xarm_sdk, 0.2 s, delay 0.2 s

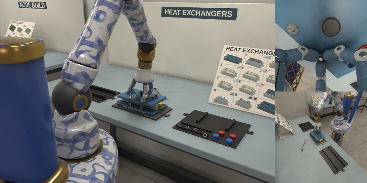R 457 -109 66, -3 9 -100, -9 -99 -9, 9, tips 0 -12 132, 11 6 133, -11 6 133. Base. Camera -546 -354 496, 91 24 -35, 25 -97 -1
arm.set_servo_cartesian([457.2, -108.8, 65.7, -175.0, 2.1, -4.7])
arm.set_gripper_position(55)
arm.move_thumb(0.0, -12.4, 132.3)
arm.move_index(11.1, 6.0, 132.9)
arm.move_middle(-11.5, 5.9, 132.5)
base.move(0.0, 0.0, 0.0)

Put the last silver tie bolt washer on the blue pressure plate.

arm.set_servo_cartesian([457.3, -108.8, 65.2, -175.0, 2.1, -4.7])
arm.set_gripper_position(43)
arm.move_thumb(0.0, -12.4, 131.8)
arm.move_index(10.1, 5.5, 132.3)
arm.move_middle(-10.4, 5.9, 132.0)
base.move(-0.1, 0.0, 0.0)
